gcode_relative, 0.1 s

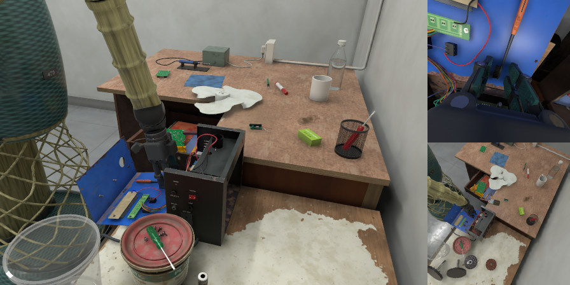R 629 -78 35, 21 -1 -98, 1 100 -1, 34. Camera 972 -818 639, -23 83 -50, 96 27 2

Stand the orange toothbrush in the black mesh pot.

G91 G1 X0.0 Y0.0 Z0.0 A0.0 B0.0 C0.0 S36.9
